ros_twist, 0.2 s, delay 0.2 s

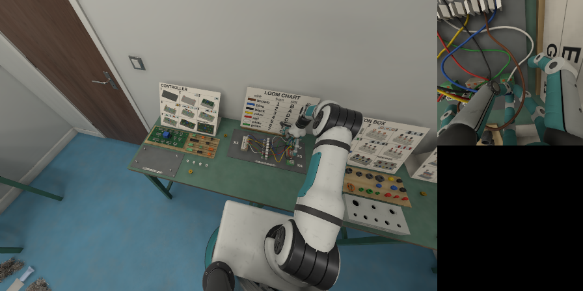R 718 -102 909, 1 0 -100, 47 -88 0, 3, tips 0 -5 146, 59 -19 147, 7 8 147, -8 10 148, -110 -35 131. Base. Camera 12 204 1760, 53 14 -83, 25 -97 0

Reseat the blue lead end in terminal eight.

twist: {linear: {x: 0.000, y: 0.000, z: 0.000}, angular: {x: 0.00, y: 0.00, z: 0.00}}
gripper: {position: 0.017}
thumb: {thumb_x: 0.000, thumb_y: -0.080, thumb_z: 0.021}
index: {index_x: 0.000, index_y: 0.000, index_z: 0.000}
middle: {middle_x: 0.048, middle_y: 0.056, middle_z: 0.020}
ring: {ring_x: -0.049, ring_y: 0.055, ring_z: 0.020}
little: {little_x: 0.000, little_y: 0.000, little_z: 0.000}
cmd_vel: {linear: {x: 0.000, y: 0.000}, angular: {z: 0.00}}
